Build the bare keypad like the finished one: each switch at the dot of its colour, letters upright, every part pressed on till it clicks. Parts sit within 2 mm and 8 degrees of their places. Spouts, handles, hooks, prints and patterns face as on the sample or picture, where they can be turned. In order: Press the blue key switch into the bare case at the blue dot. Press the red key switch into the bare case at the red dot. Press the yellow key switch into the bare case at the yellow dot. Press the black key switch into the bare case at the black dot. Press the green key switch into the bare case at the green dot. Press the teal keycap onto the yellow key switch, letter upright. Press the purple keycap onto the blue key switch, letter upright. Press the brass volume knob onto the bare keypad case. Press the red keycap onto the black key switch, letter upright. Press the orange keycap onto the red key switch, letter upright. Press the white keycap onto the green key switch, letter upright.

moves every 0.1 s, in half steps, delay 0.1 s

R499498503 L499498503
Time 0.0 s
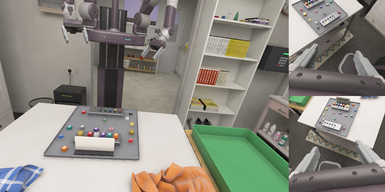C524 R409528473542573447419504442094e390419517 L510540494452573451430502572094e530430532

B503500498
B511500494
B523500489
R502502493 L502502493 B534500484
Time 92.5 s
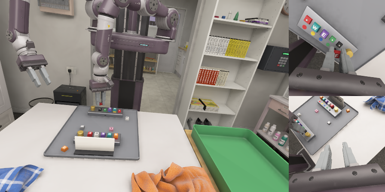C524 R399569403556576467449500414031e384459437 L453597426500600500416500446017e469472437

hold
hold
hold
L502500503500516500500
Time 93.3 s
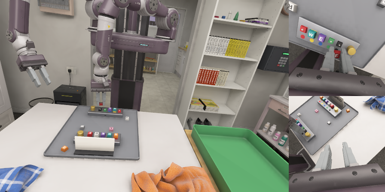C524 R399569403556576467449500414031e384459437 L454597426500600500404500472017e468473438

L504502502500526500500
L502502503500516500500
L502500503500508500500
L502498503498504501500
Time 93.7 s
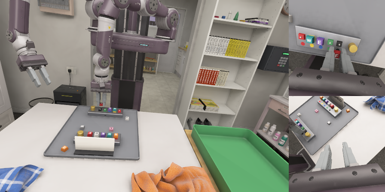C524 R399569403556576467449500414031e384460437 L454598427500600500400500491017e468473437

hold
hold
hold
L500500493
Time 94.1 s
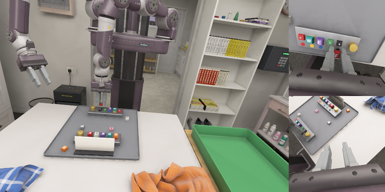C524 R399569403556576467449500414031e384460437 L454598427500600500400500493017e468473438

L498502482
L500504477
L501504478500500500500
L501504486
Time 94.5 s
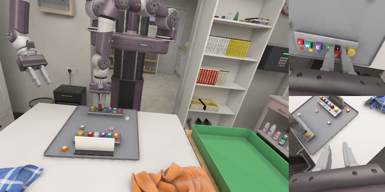C524 R399569403556576467449500414031e384460437 L454599423500600500400500492017e469475436

L501506494
L500506500
L501506502
L501508502
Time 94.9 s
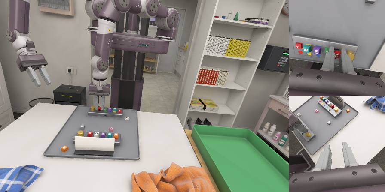C524 R399569403556576467449500414031e384459437 L454600421500600500400500493017e470477435

L501510502
L501508502
L501510502
L501512502
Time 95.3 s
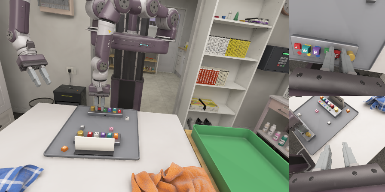C524 R400569403556576467449500414031e384459437 L454601421500600500400500493017e470478435

hold
hold
L503516501
L503518501
L503520501
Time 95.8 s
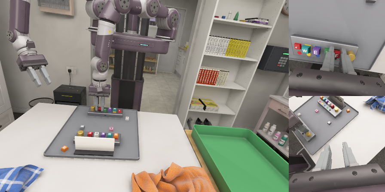C524 R400569403556576467449500414031e383460437 L454601421500600500400500493017e470478435

hold
hold
L501524502
L501526502
L501526502
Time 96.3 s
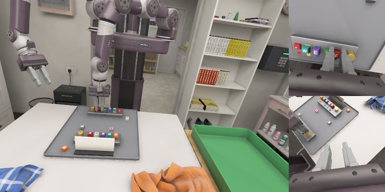C524 R400569404556576467449500414031e383460437 L454602422500600500400500493017e470478435

hold
hold
L501512502
L501502502500500500510
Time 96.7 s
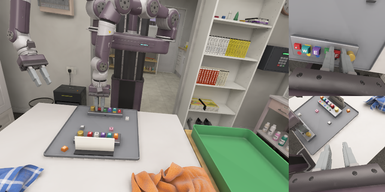C524 R400569404556576467449500414031e383460437 L454602422500600500400500493017e470479435

L501500502500500500504
hold
hold
R506498501 L505496504
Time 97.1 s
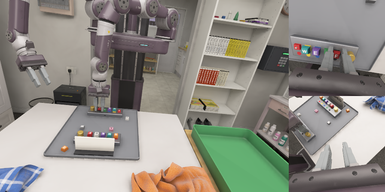C524 R399569403556576467449500414031e383460437 L453602421500600500400500493021e470478435

R512504493 L504482502
R521510480500498500500 L505468497
R533520466500496500500 L517458478499494503500
R543528452500496500500 L536454455498488504500
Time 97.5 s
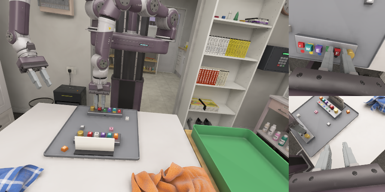C524 R402571400556576468450500413031e385461435 L454597421500600500400500492021e470475435

R553534441499494498500 L553456437496482505500
R561536435497494499500 L565462430494480506500
R561538432497494499500 L572468430491478505500
R561540432497494499500 L577470431491478505500
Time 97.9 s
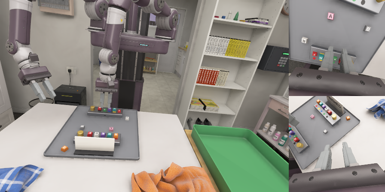C524 R414579387558576470454500411031e392468425 L466589407496600496402495479021e480466427

R562540433499494498500 L581472436492478502500
R561538432499494498500 L585474440492478502500
R561540432497494499500 L590476444492478502500
R561540432497494499500 L594478447490478504500
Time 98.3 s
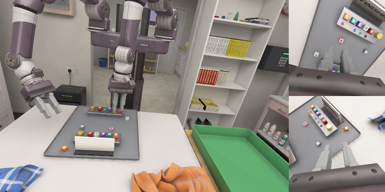C524 R426587372561575473459501409031e402480415 L483583393494599490407491464021e495461420

R560540433497494499500 L597478452489478502500
R555538436497494499500 L600478457491478501500
R546534448497496499500 L605480464491478501500
R536526459497496499500 L607480467491478501500
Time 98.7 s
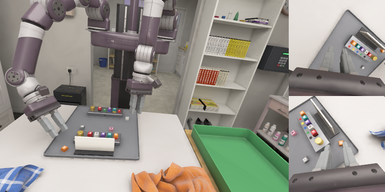C524 R439596358563574476464501407031e412493409 L503578383495598482414487450021e510457415

R524518474 L609482475491480501500
R513510487 L611482481491480501500
L613482485490478499500
L612480487492478498500
